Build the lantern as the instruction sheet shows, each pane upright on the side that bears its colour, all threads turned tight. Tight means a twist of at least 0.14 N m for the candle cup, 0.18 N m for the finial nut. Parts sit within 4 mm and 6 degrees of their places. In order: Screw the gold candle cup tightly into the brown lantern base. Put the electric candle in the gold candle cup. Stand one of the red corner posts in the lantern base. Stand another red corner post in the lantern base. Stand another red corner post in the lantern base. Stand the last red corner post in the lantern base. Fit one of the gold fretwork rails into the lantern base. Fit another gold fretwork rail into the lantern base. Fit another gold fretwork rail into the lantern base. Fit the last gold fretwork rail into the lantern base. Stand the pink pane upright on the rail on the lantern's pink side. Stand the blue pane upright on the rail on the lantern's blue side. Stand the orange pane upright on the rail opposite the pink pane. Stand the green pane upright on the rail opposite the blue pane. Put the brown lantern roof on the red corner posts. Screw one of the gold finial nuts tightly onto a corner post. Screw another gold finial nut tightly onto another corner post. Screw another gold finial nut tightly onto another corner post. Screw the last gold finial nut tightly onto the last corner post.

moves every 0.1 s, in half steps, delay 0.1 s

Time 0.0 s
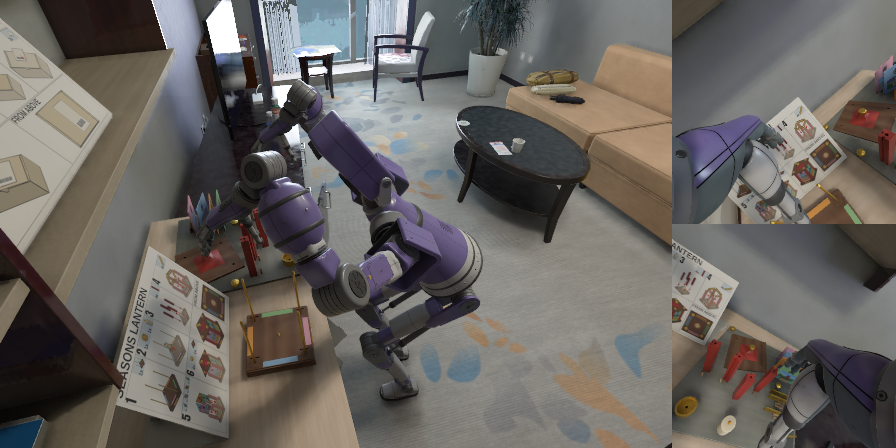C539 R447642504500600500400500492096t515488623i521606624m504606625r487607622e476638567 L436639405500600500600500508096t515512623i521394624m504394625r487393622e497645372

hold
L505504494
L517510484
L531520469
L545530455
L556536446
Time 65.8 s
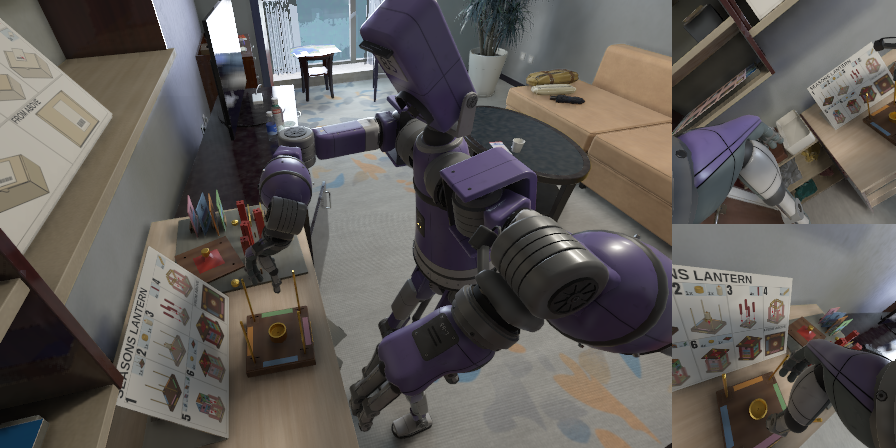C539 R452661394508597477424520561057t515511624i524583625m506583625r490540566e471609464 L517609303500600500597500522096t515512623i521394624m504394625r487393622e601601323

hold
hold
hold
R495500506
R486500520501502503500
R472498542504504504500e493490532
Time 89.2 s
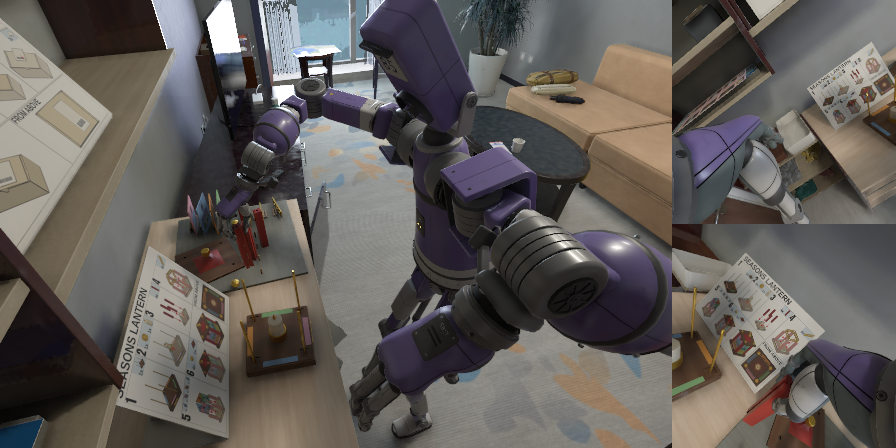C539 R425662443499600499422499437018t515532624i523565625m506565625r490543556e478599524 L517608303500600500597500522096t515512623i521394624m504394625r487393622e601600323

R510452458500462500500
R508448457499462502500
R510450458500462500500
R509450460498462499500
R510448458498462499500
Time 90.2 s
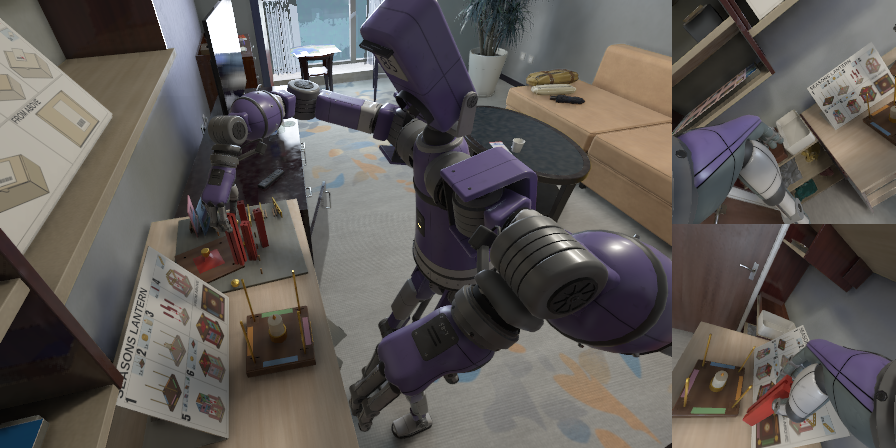C539 R430636421500600498479498402018t515532624i523565625m506565625r490543556e472596508 L517609303500600500597500522096t515512623i521394624m504394625r487393622e601600323

R508460457498462499500e488490443
R508468457498462499500
R509480460500464500500
R508506462500466500500
R507528468499472502500
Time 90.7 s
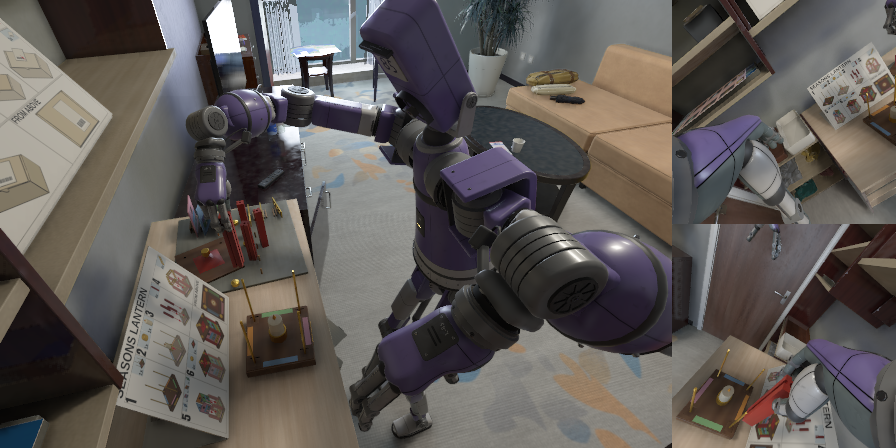C539 R433630410501600497513497401018t515532624i523565625m506565625r490543556e469596492 L517609303500600500597500522096t515512623i521394624m504394625r487393622e601601323

R504538479499484502500
R501534494500494500500
R500520500
R500506500500500500500
hold
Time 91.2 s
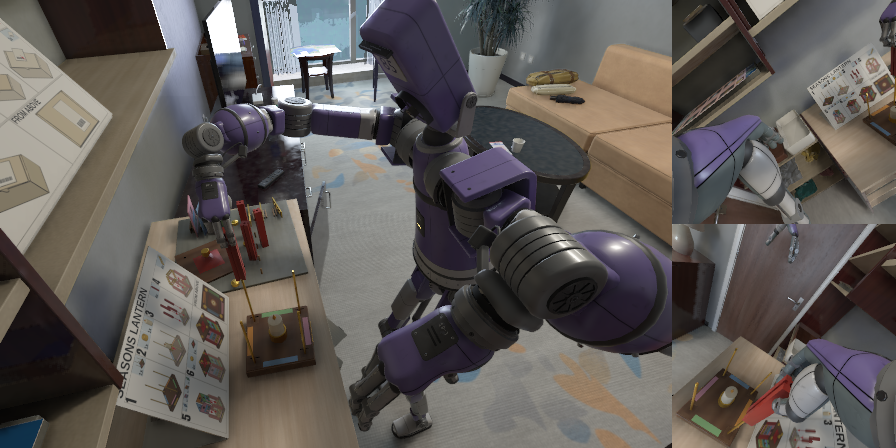C539 R433637407501600497520497402018t515532624i523565625m506565625r490543556e468600489 L517609303500600500597500522096t515512623i521394624m504394625r487393622e601601323

hold
hold
hold
R502502501
R502506501500502500500
R502506501t501524491m500487494
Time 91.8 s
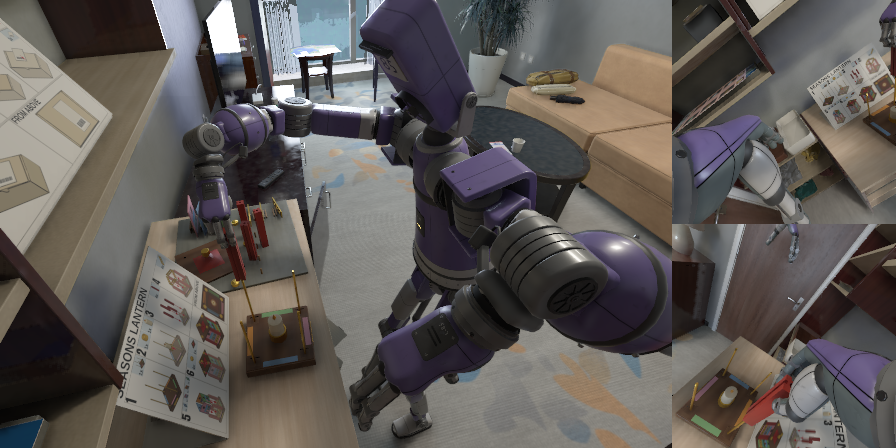C539 R433637407501600497520497402018t515532624i523565625m506565625r490543556e468601490 L517609303500600500597500522096t515512623i521394624m504394625r487393622e601601323

R500506500
R500506500
R500508500
R500508500
R500510500
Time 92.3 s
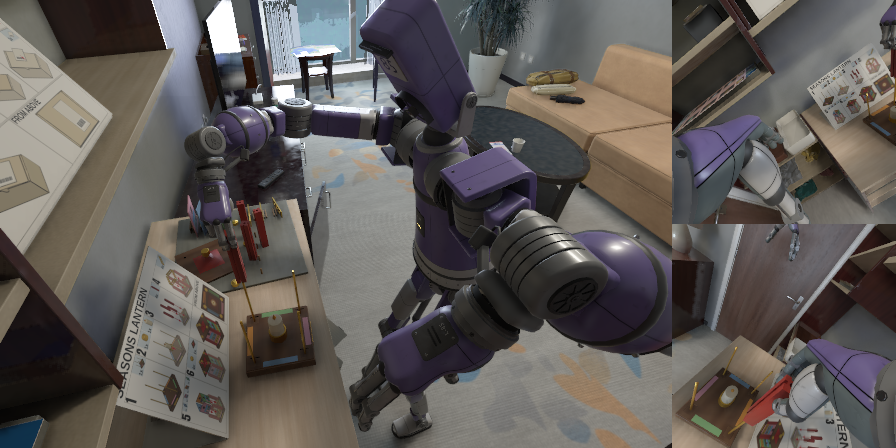C539 R433639407501600497519497402018t515532624i523565625m506565625r490543556e468602490 L517609303500600500597500522096t515512623i521394624m504394625r487393622e601601323

R500510500
hold
hold
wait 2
R499520502t502527490i499485495m499486494
R499536502t502527489m499485493e500512504
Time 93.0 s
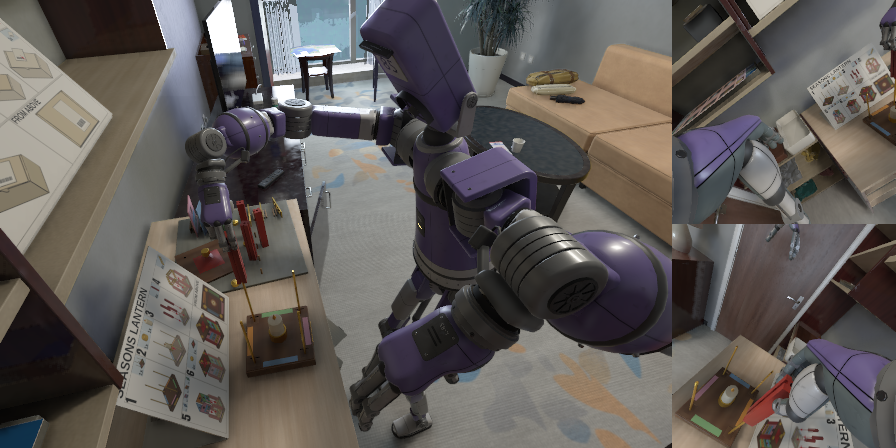C539 R433641407501600497519497402018t515532624i524565625m506565625r490543556e468603490 L517609303500600500597500522096t515512623i521394624m504394625r487393622e601601323

R499544502i498485495e498514504
R498542499t503528489
R500534500
hold
hold
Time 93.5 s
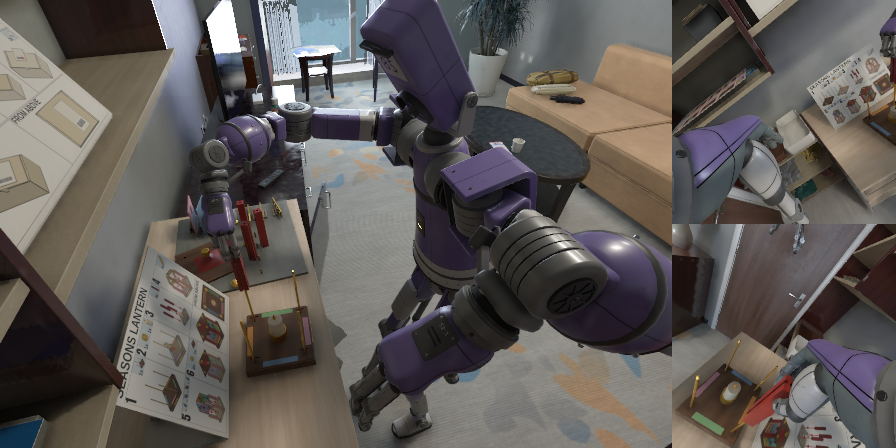C539 R433647407501600497519497402018t515531624i523564625m506565625r490543556e468605491 L517609303500600500597500522096t515512623i521394624m504394625r487393622e601600323

hold
R497524501t504532487i498483494m499484493
R497542501t504533486
R499562502m500483492
R500574500m500483492
R500580500
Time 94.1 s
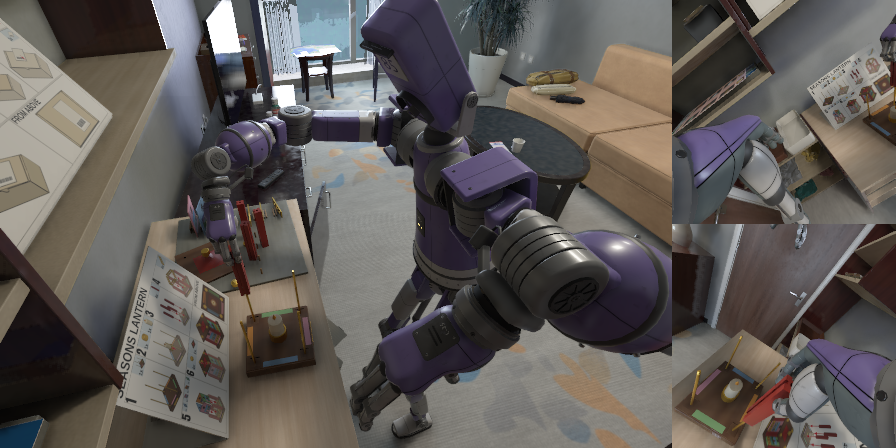C539 R433654407501600497519497402018t515532624i524564625m507565625r490543556e468610491 L517609303500600500597500522096t515512623i521394624m504394625r487393622e601600323

R500582500e501538498
R499582502e501536498
R499582502e502538496
R499580502e503542495
R499576502e504540493
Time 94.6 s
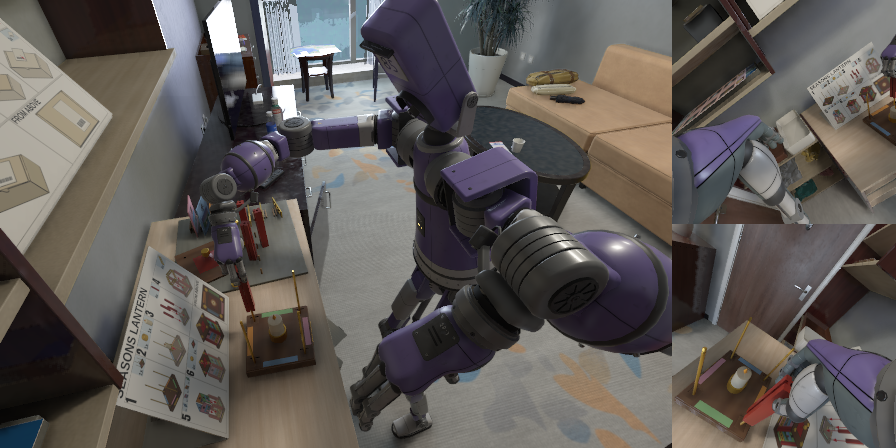C539 R433672407501600497519497402018t515532624i524564625m506564625r490543556e468619490 L518609303500600500597500522096t515512623i521394624m504394625r487393622e601600323

R499564502e504532493
R499548502
R499536502500498500500
R500532500t505533485
R500522500
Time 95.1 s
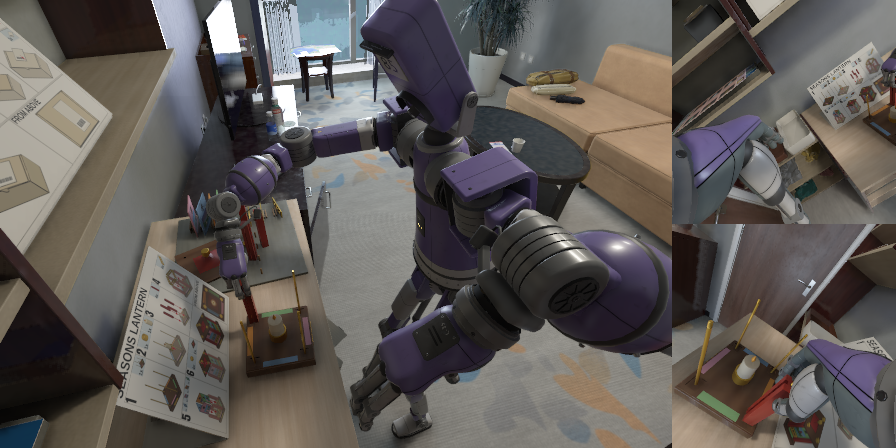C539 R433683407501600497520496402018t515532624i524564625m506564625r490543556e469624489 L518609303500600500597500522096t515512623i521394624m504394625r487393622e601600323

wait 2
R499510502t504525491i498487496m499487495
R499506502t501509498i499495499m500495499
R499504502t500499500i500501500m500501500
R500504500t500499500i500501500
R499502502t500499500i500502500m500502500
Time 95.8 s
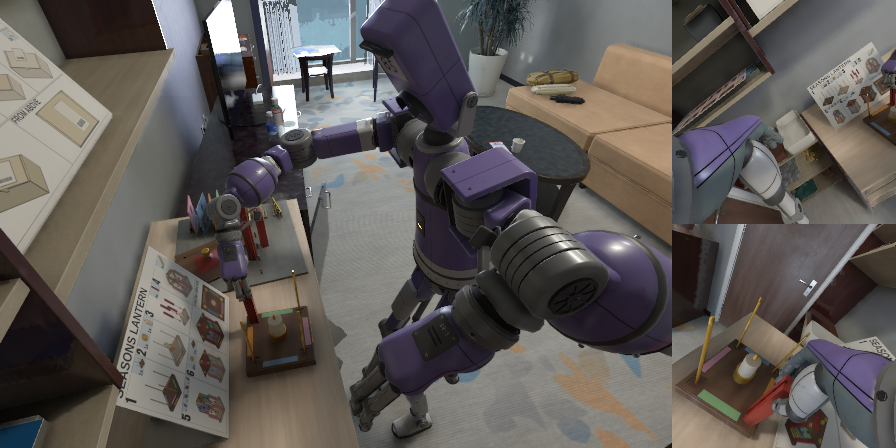C539 R433684407501600497520497402021t515530624i524566625m506566625r490543556e469624489 L517609303500600500597500522096t515512623i521394624m504394625r487393622e601601323

Rt500498500i500502500m500502500
Rt500493500i500505500m500505500r500499502
Rt500491500i500508500m500508500r500499505
Ri500506500m500506500r500497506
Ri500502500m500502500r500498507
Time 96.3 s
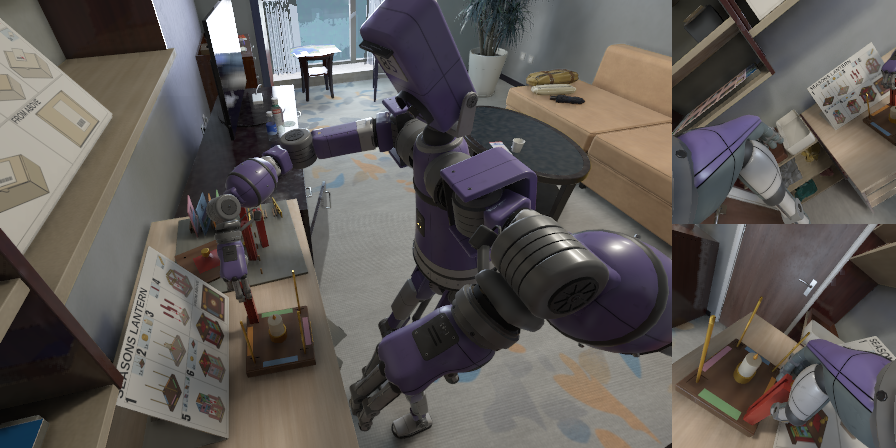C539 R433684407501600497520497402035t515522624i524573625m506573625r490542559e469624489 L517609303500600500597500522096t515512623i521394624m504394625r487393622e601600323

R501498498
R501484498r500500504
R500464500
R500436504500502500500
R501414512500506500500e496448525
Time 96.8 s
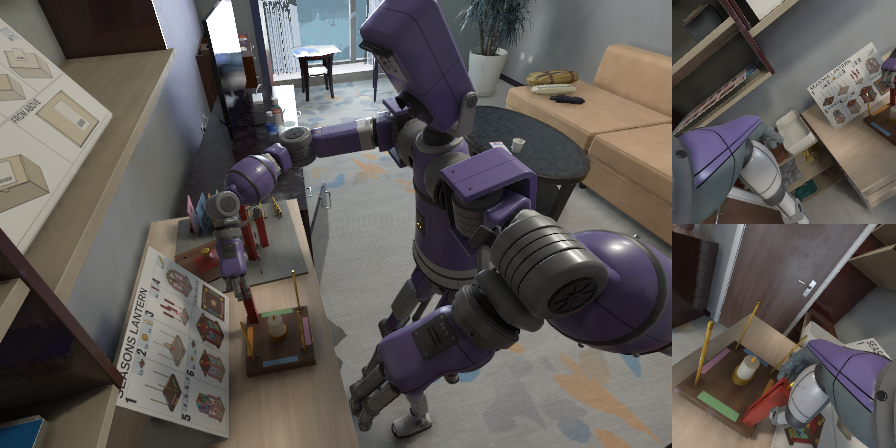C539 R433678407501600497520497402038t515520624i524573625m506574625r490540566e468621491 L517609303500600500597500522096t515512623i521394624m504394625r487393622e601600323

R498404530500512500500e498438544
R496408547501520498500
R495426569501530498500
R493446581500534500500
R493470590500538500500
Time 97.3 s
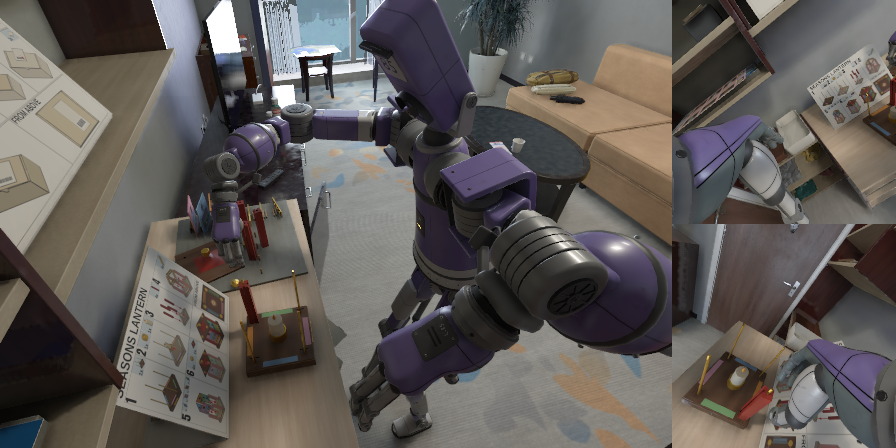C539 R432656419500600497502497400038t515520624i524573625m506574625r490540566e471607508 L517609302500600500597500522096t515512623i521394624m504394625r487393622e601601323

R493486590501538498500e532476583
R493494590501538498500
R494498589503538499500
R493502590503538499500
R491500589503538499500
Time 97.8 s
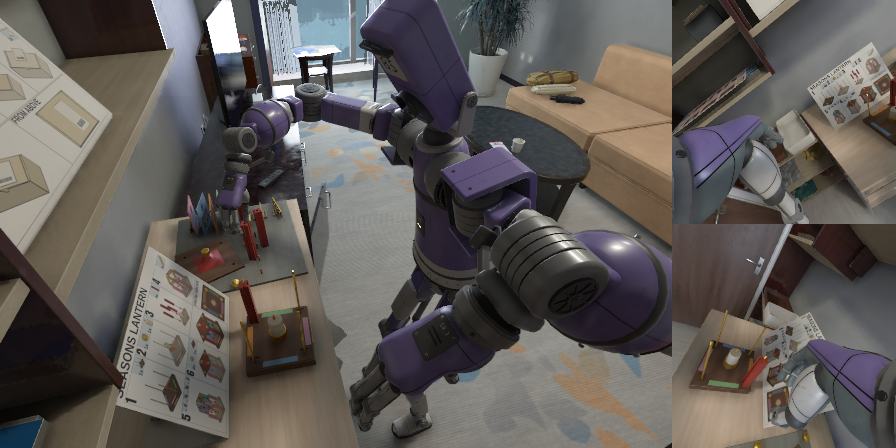C539 R430653443499600498467498405038t515520624i524573625m506574625r490540566e480603529 L517609303500600500597500522096t515512623i521394624m504394625r487393622e601600323

R494500589501538498500e546494561
R494500589500538500500e547494557
R494502589502536501500e545498549
R493504590503538499500
R492508592501538498500
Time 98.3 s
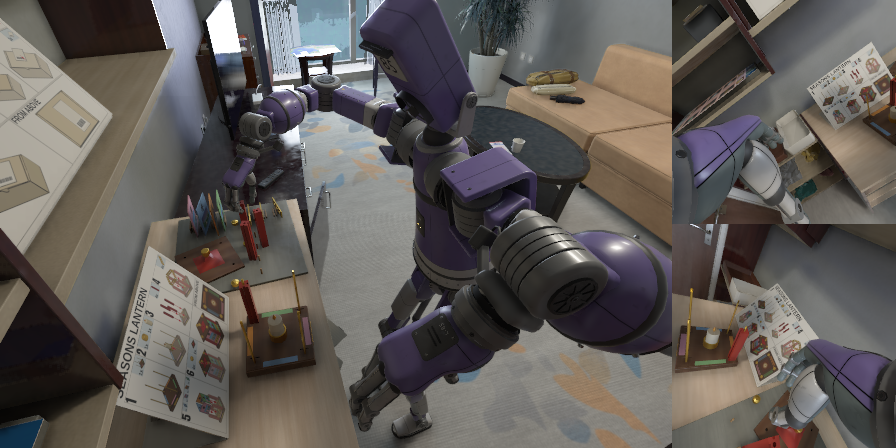C539 R428653466499600499438498422038t515520624i524573625m506574625r490540566e493603544 L517609303500600500597500522096t515512623i521394624m504394625r487393622e601600323

R492516592501538498500
R492536588503538499500
R493554581503534499500
R494574562500526500500
R495582540500518500500
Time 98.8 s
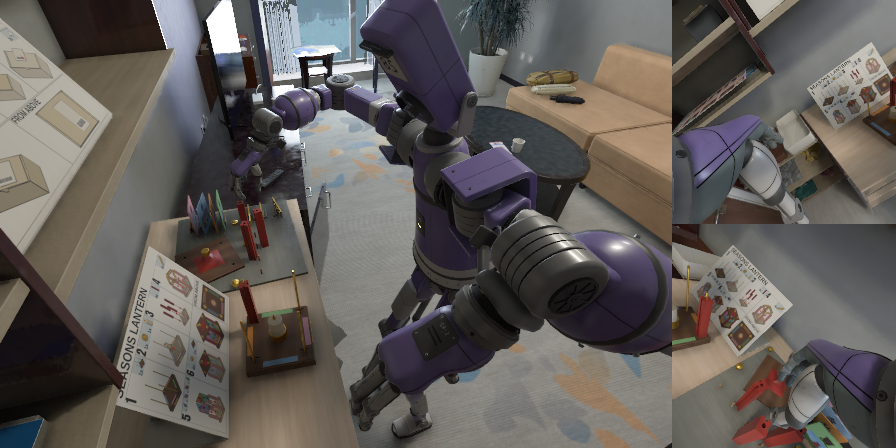C539 R426662489500600500415500447038t515520624i524573625m506574625r490540566e503608552 L517609303500600500597500522096t515512623i521394624m504394625r487393622e601600323

R500568518
R501546507
R499524502e496498498
hold
hold
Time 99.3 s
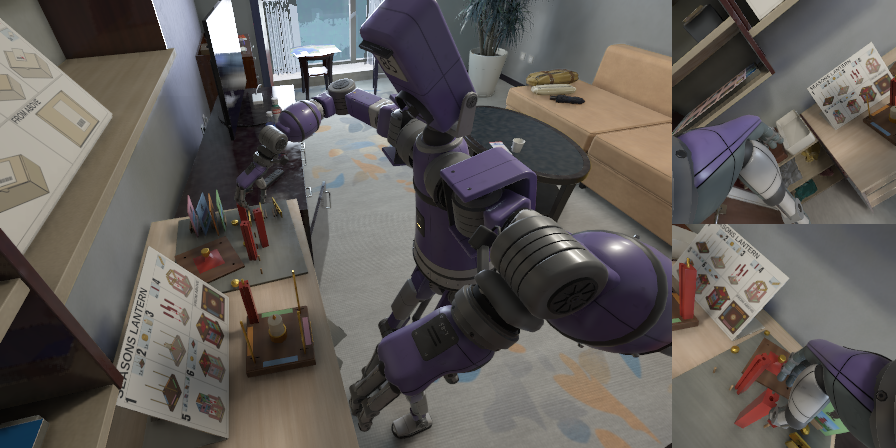C539 R426675493500600500413500451038t515520624i524573625m506574625r490540566e503610552 L517609303500600500597500522096t515512623i521394624m504394625r487393622e601601323

hold
hold
hold
R503504495
R504508491501500498500
R504514493
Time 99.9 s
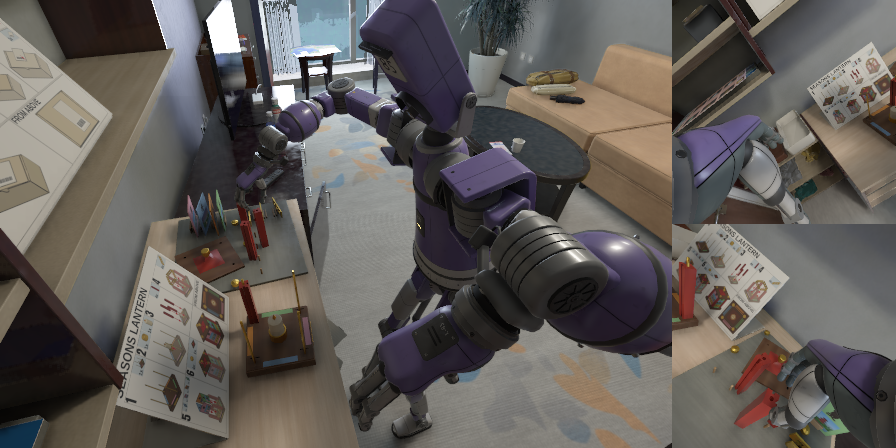C539 R426675492500600500413500451038t515520624i524573625m506574625r490540566e502610552 L517609303500600500597500522096t515512623i521394624m504394625r487393622e601601323

R501520498
R500528500
R500532500
R500534500
R500534500
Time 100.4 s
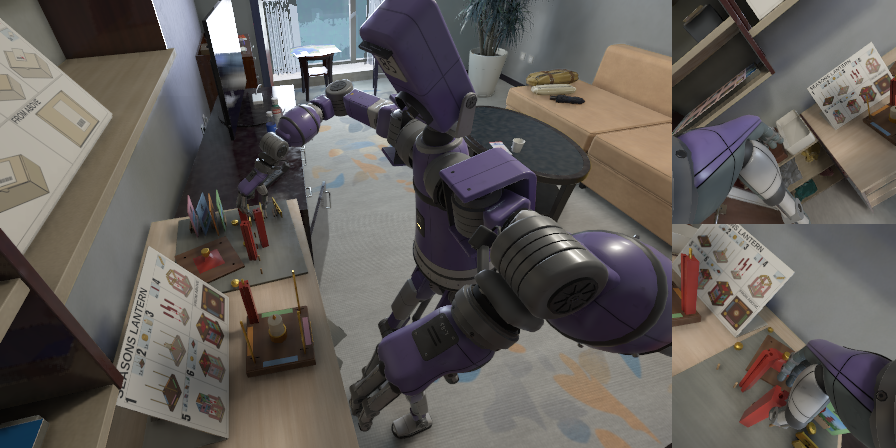C539 R426682492501600500413501451038t515520624i524573625m506574625r490540566e501612551 L517609303500600500597500522096t515512623i521394624m504394625r487393622e601601323

R500528500
R500520500
R500510500
hold
hold
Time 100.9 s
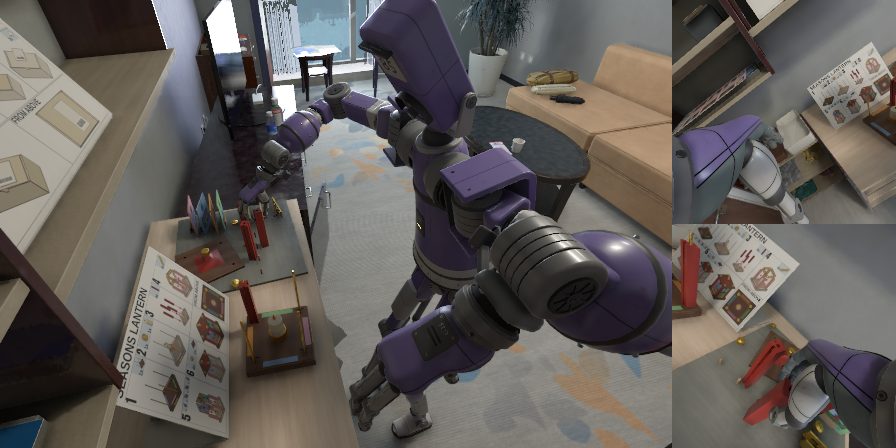C539 R426687492501600500413501451038t515520624i524573625m506574625r490540566e500613550 L517609303500600500597500522096t515512623i521394624m504394625r487393622e601601323

hold
Rt500505500i499495500m500496500
hold
Ri500495500m500495500
Rt500504500i500495500m500495500
Rt500504500i500495500
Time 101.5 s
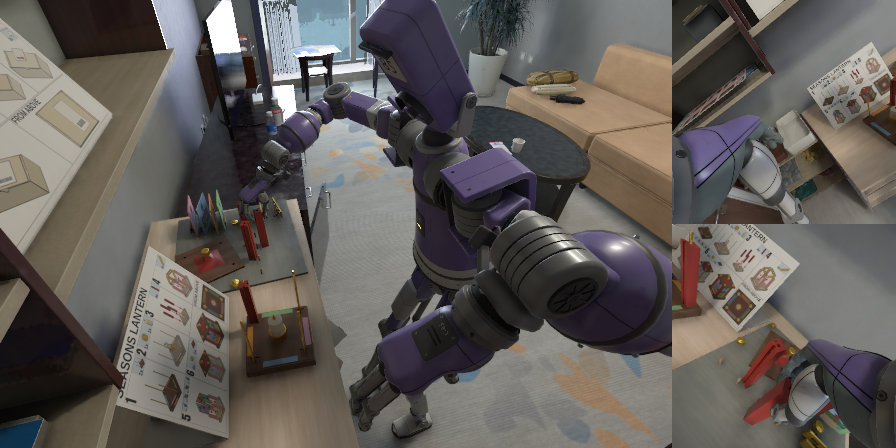C539 R427687492501600500413501451027t515525624i524567625m506568625r490540566e500613550 L517609303500600500597500522096t515512623i521394624m504394625r487393622e601601323

Rt500504500i500495500m500495500
Rt500504500i500495500m500495500
Rt500499500i500499500
Rt500505499i500497499m500499499
Rt502516495i499493497m500495497r500500498
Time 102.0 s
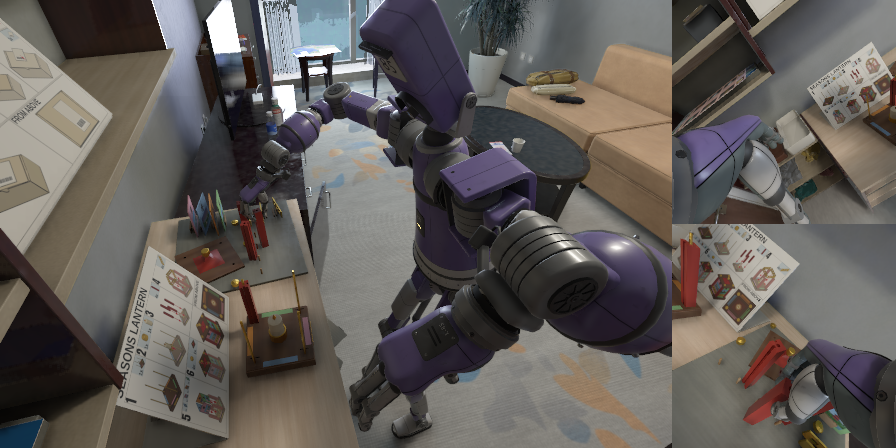C539 R426687492501600500413501451022t515526625i524563626m506563625r490540566e500613550 L517609303500600500597500522096t515512623i521394624m504394625r487393622e601601323

Rt503526491i498489496m499491495r500500497
Rt503527490i498487496m499489495
R500500500m499488496r500500497
Rr500500497
Ri498486495m500488495
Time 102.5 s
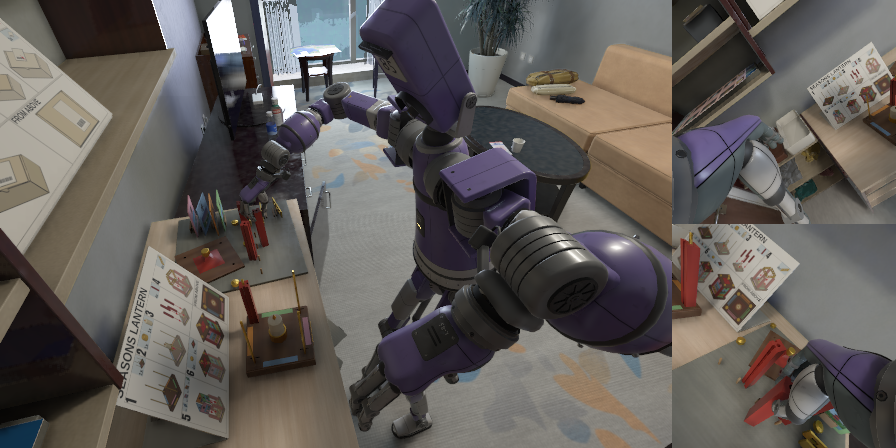C539 R426687492500600500413500451018t515530624i524563625m506563625r490540562e500613550 L517609303500600500597500522096t515512623i521394624m504394625r487393622e601601323

Rr500500497
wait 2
Rr500501498
hold
R500496500
R500486500r500501498
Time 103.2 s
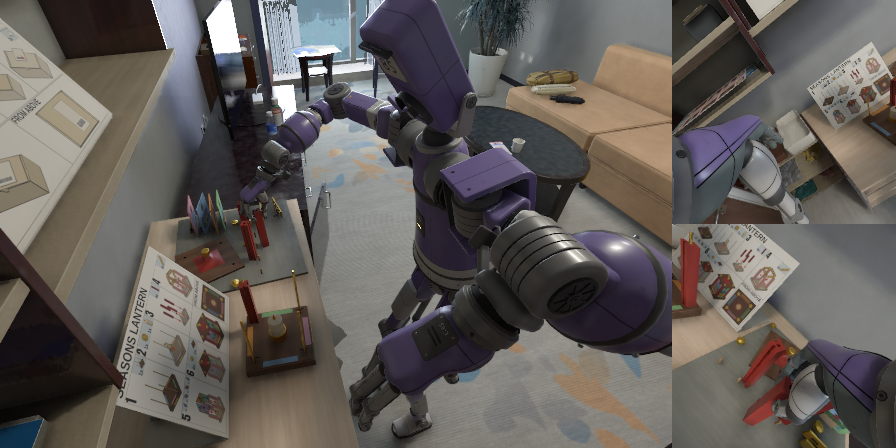C539 R427687492501600500413501451018t515530624i524562625m507563625r490541557e500613550 L517609303500600500597500522096t515512623i521394624m504394625r487393622e601601323

R500474500
R500464500
R500464500
R500472500
R500484500
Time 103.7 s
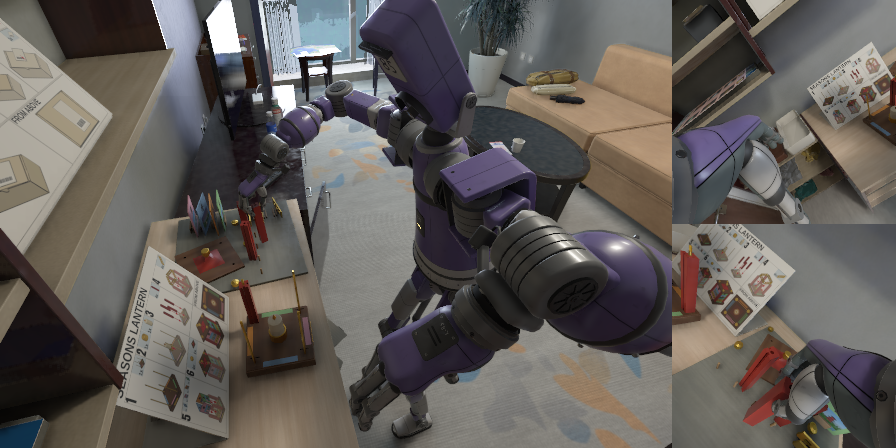C539 R427680492500600500413501451018t515530624i524562625m507563625r490542556e502612552 L517609303500600500597500522096t515512623i521394624m504394625r487393622e601601323

R498492499
hold
hold
hold
R506492487500494500500
R514480471500488500500
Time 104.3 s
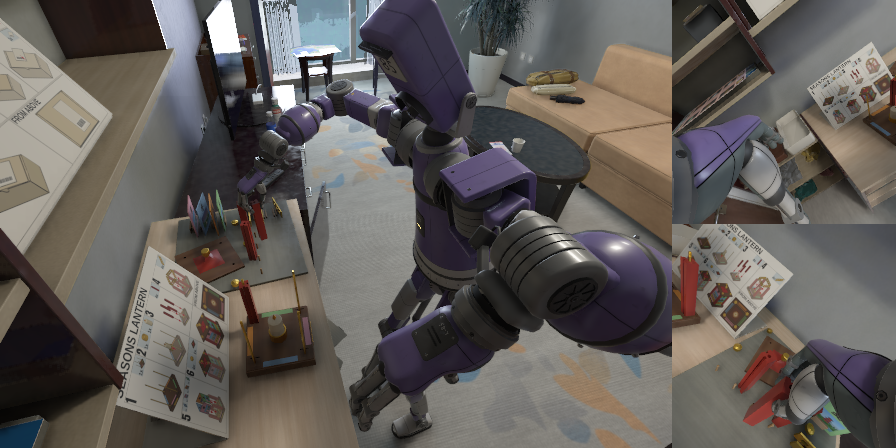C539 R426678492501600500413501451018t515530624i524562625m507563625r490542556e502611552 L517609303500600500597500522096t515512623i521394624m504394625r487393622e601601323

R525462450500480500500
R533450434500472500500e490480493
R539444423500466500500e484476487
R541440418498464499500e479476483
R541440418498464499500
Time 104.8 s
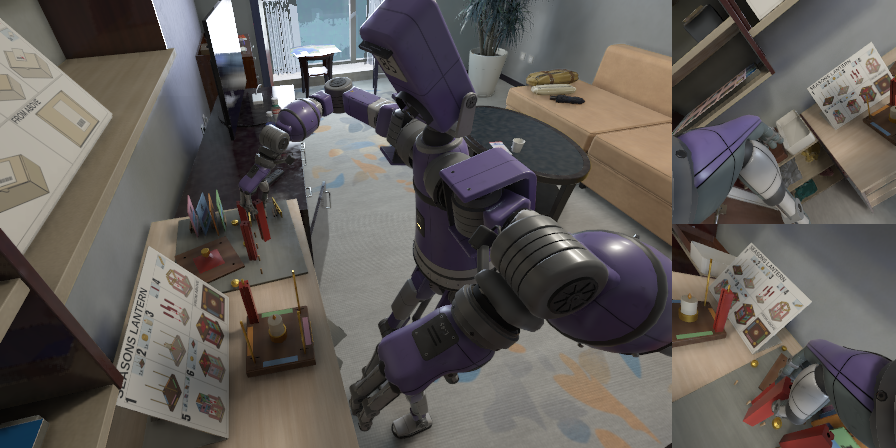C539 R434667476500600500427500432018t515530624i524562625m507563625r490542556e498607549 L517609303500600500597500522096t515512623i521394624m504394625r487393622e601601323

R539440417500464500500
R541438413500464500500
R542438416498464499500
R542438416498464499500e464470460
R541440418498464499500e463466453
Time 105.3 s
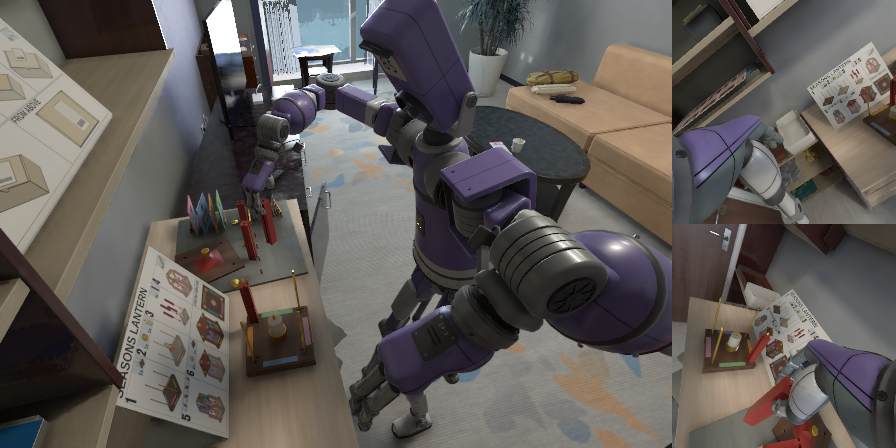C539 R445651454500600500453500412018t515530624i524562625m507563625r490542556e490600540 L517609303500600500597500522096t515512623i521394624m504394625r487393622e601601323

R540438415498464499500e463466448
R540438415498464499500
R542440416500464500500
R542442416498464499500
R541448413498462499500t504525491r500501500e466474425
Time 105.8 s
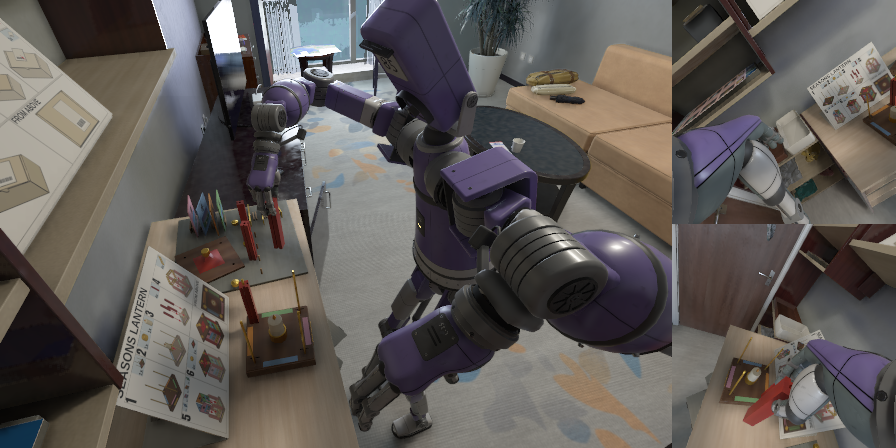C539 R456635432500600499484499401018t515530624i524562625m507563625r490542556e480592524 L517609303500600500597500522096t515512623i521394624m504394625r487393622e601600323

R540464415498464499500e469480424
R537498427500468500500e472494430
R530534441500474500500
R517544466498486499500
R506538487498494499500
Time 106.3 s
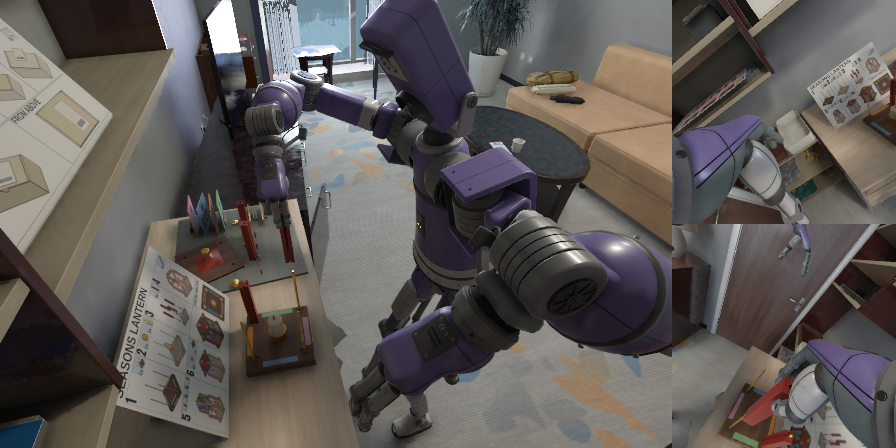C539 R466633413501600499512499401018t516529624i524562625m507563625r490543556e473592509 L517609302500600500597500522096t515512623i521394624m504394625r487393622e601601323

R500522500
R499508502
hold
hold
hold
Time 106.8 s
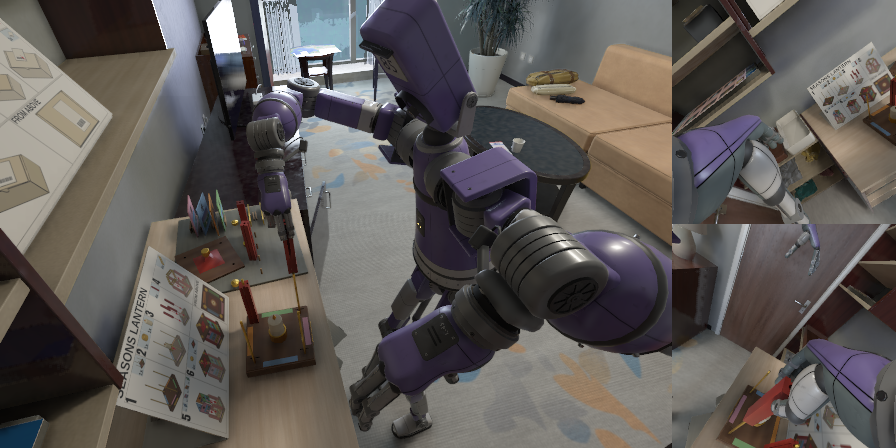C539 R466637412501600499514499401018t516529624i524562625m507563625r490543556e473594509 L517609303500600500597500522096t515512623i521394624m504394625r487393622e601600323

hold
R499502502
R499504502500498500500
hold
R500504500500498500500
R500506500
R500508500
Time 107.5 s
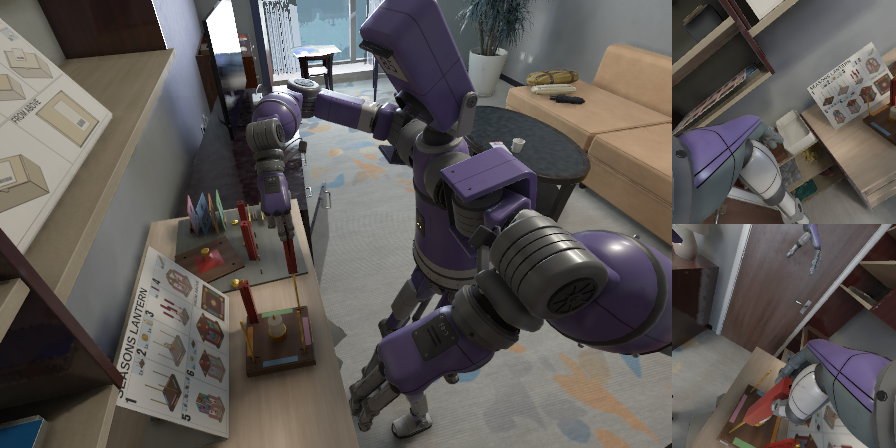C539 R466638412501600499515499401018t516529624i524562625m507563625r490543556e472595509 L517609303500600500597500522096t515512623i521394624m504394625r487393622e601600323

R500508500
R500510500
R500510500
R500508500
hold
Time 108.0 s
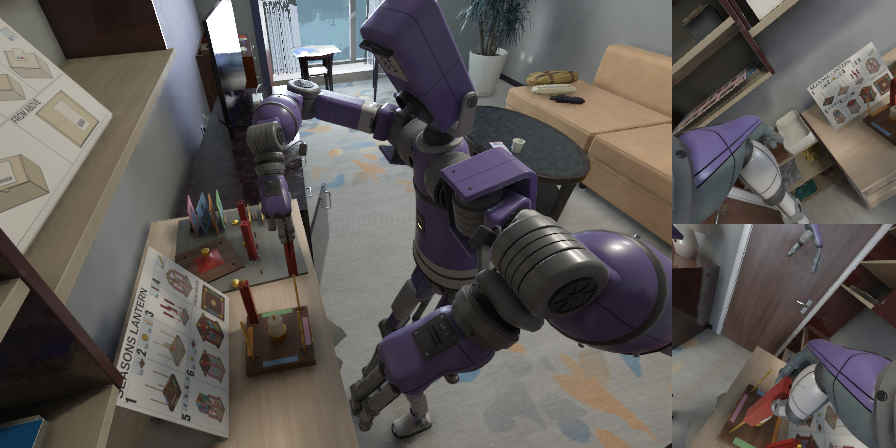C539 R466640412501600499515498401018t516529624i524562625m507563625r490543556e472596509 L517609303500600500597500522096t515512623i521394624m504394625r487393622e601600323

hold
hold
R500522500t504532487i497483494m498486494
R500540500t504534486i496482493m498485493
R499560502t504534485e496522503
R499574502e496526503
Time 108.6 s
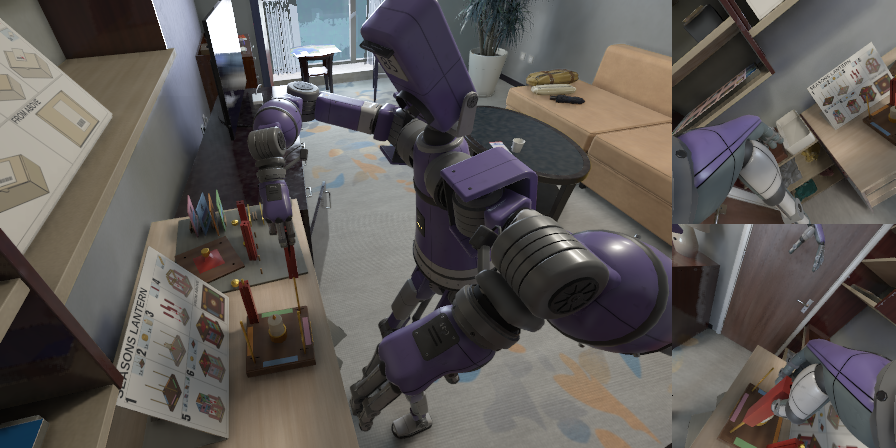C539 R466645412501600498515498401018t516530624i523563625m505563624r490543556e472598509 L517609303500600500597500522096t515512623i521394624m504394625r487393622e601600323

R499580502
R499582502
R499582502
R502580501
R502582501t503533486e496534496
